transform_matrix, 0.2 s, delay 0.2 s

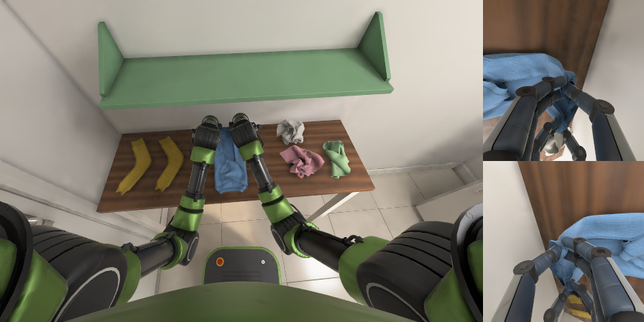R 643 18 903, 41 11 -91, -91 -3 -42, 0, tips 0 -6 146, 12 5 147, -12 5 147. L 632 116 904, 43 -3 -90, 90 12 42, 0, tips 0 7 146, 12 -4 146, -12 -4 147. Base. Camera 102 1 1541, 52 0 -85, 0 -100 0
right matrix: 0.068 -0.909 0.411 0.643 -0.994 -0.027 0.105 0.018 -0.085 -0.416 -0.905 0.903; gripper: 0.000; thumb: 0.000 -0.006 0.146; index: 0.012 0.005 0.147; middle: -0.012 0.005 0.147
left matrix: -0.097 0.900 0.425 0.632 0.992 0.122 -0.032 0.116 -0.081 0.419 -0.904 0.904; gripper: 0.000; thumb: 0.000 0.007 0.146; index: 0.012 -0.004 0.146; middle: -0.012 -0.004 0.147
base: 0.000 0.000 0.000

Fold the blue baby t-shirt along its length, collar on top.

right matrix: 0.076 -0.851 0.520 0.586 -0.993 -0.017 0.116 0.011 -0.090 -0.525 -0.846 0.919; thumb: 0.000 0.019 0.131; index: 0.012 -0.015 0.137; middle: -0.012 -0.013 0.137
left matrix: -0.093 0.846 0.525 0.577 0.992 0.122 -0.020 0.110 -0.081 0.520 -0.851 0.918; thumb: 0.000 -0.018 0.131; index: 0.012 0.013 0.137; middle: -0.012 0.015 0.137
